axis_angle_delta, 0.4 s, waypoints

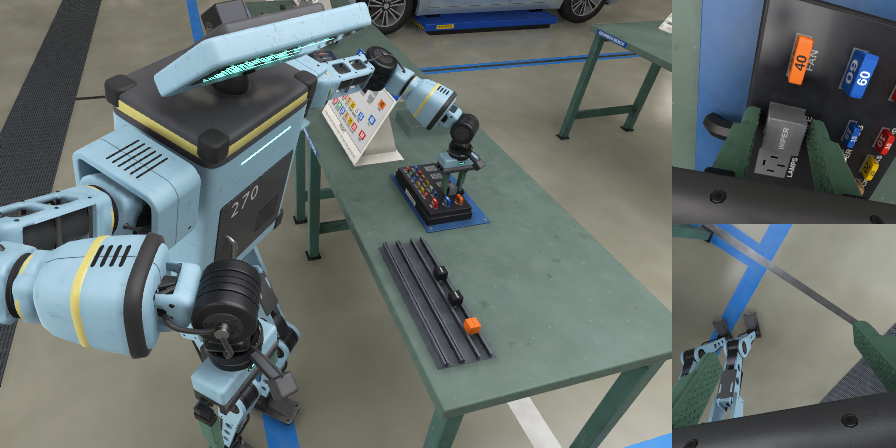R 372 -425 332, 0 0 -100, 0 -100 0, 110. L 385 612 68, 0 0 -100, -71 -70 0, 40. Base. Camera 633 -694 952, -34 69 -64, 88 47 4

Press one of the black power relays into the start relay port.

right position: 0.0 0.0 0.0
left position: 0.0 0.0 1.2; rotation: 0.12 0.48 -0.87 0.7; gripper: 4.1
base: 0.0 0.0 0.0
